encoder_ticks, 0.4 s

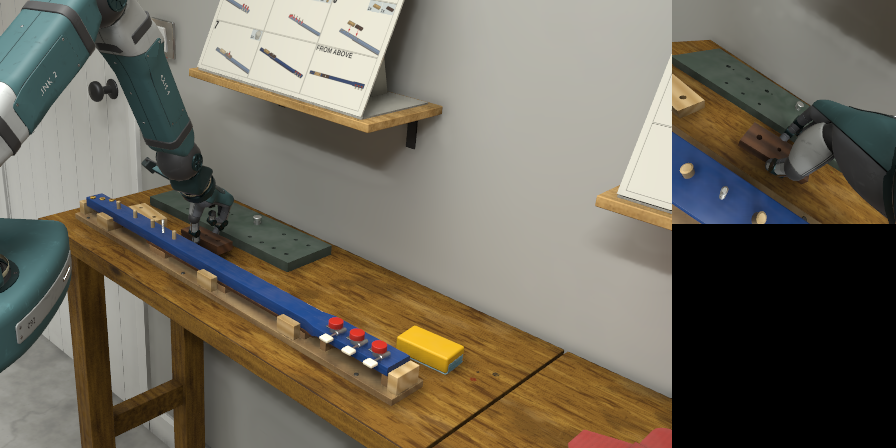R joints -66 47 104 -11 23, 277 566 906, -19 17 -97, 67 74 0, 19, tips 15 22 124, 15 70 125, 7 43 64. Torso joints 709. Base. Camera 486 -856 1547, 3 92 -39, 100 -1 5
1292,2582,3235,1925,2314,19,15,22,124,15,70,125,7,43,64,709,0,0,2048

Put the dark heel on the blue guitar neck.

1264,2465,3289,1992,2313,4,16,41,119,18,52,121,7,44,63,709,0,0,2048
